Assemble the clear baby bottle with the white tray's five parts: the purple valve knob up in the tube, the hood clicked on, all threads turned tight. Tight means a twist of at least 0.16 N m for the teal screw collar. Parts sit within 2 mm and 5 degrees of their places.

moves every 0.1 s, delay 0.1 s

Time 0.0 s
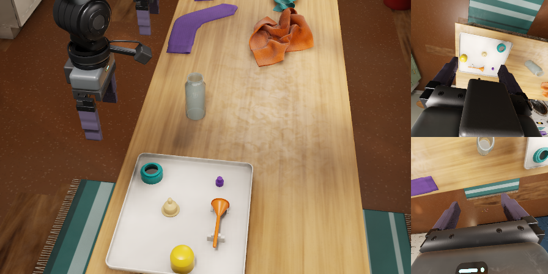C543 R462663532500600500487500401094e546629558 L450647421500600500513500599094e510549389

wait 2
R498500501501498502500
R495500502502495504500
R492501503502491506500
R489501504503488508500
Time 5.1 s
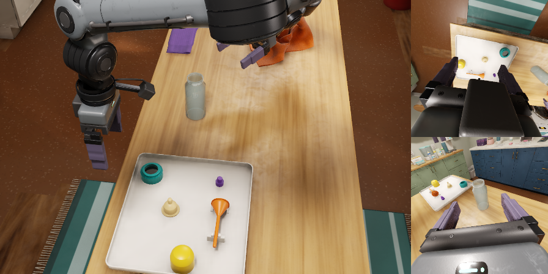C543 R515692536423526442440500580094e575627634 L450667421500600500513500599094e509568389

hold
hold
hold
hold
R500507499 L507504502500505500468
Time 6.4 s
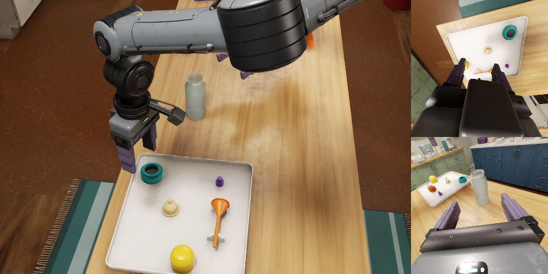C543 R515700535424526441439500579094e575632631 L466678425500600500553500585062e515574383

L523514506501518500500e509510492
L524515505500518499500e507511494
L523515505500518500500
L523514506500518500500
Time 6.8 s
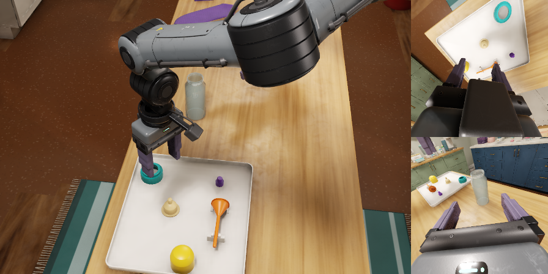C543 R516700535424526441439500579094e575633632 L476685427500600500574500567062e519577380

L524514505500518500500
L523515505500518500500
L523515505500518500500e507512496
L523515506500518500500
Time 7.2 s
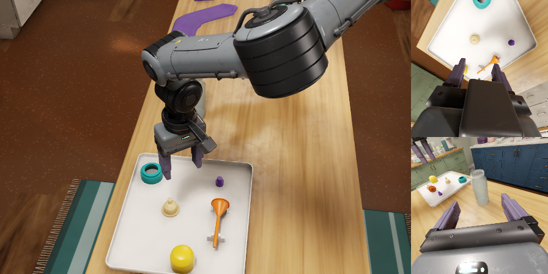C543 R515700535424526441439500579094e575633632 L487691429500600500590500543062e521580379

L524516505500518500500
L522517505500518500500
L522519505500517500500
L519521505501515500500e503515501
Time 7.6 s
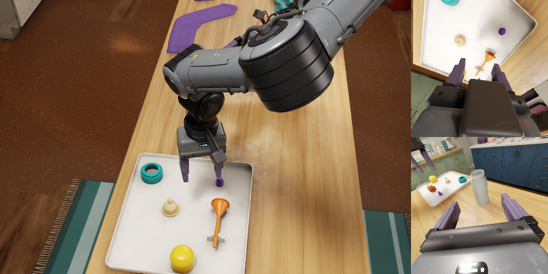C543 R515700535424526441439500579094e575632631 L497698431500600500599500516062e523585378

L516523503501513500500
L513524502500511500500
L510523503500509500500
L508520503500508500500
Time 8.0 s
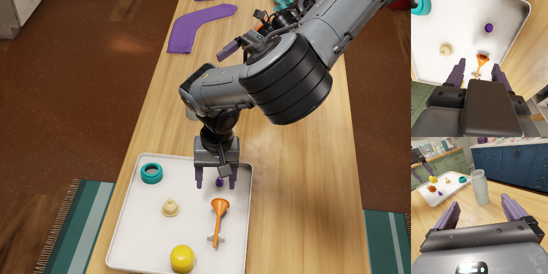C543 R516700535424526441439500579094e575633632 L504708433500600500600500495062e523590379

L506515501500506500500
L503508500500503500500
hold
hold
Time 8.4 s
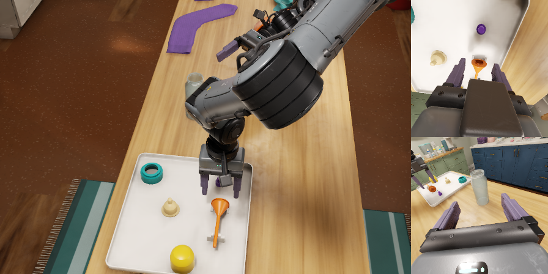C543 R515700535424526441439500579094e575633632 L507715433500600500599500486062e521594380

R495502496499500502500 L500505500
R490505492497500504500 L500511500
R484508486495500506500 L500516500
R479511483493500508500 L501520500
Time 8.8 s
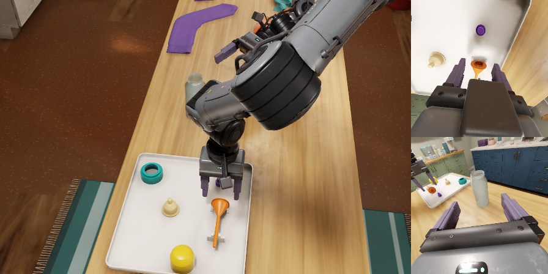C543 R513701534423523440439500579094e574635629 L507718433500600500599500486062e521595381

R477513481492500509500 L501518500
R477512482493501509500 L501512500500501500500
R482509486495501507500 L500506500
R489506491497500505500
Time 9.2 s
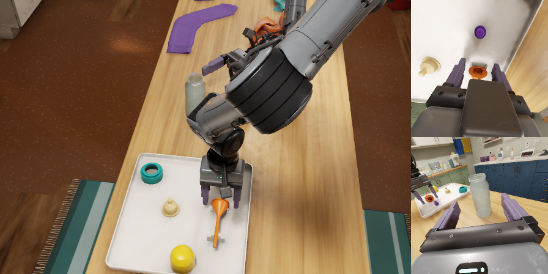C543 R503707526421506439439500579094e571646615 L508725434500600500599500486062e519599384

R495503496
hold
hold
R499500501500500500484 L500500500500500500477
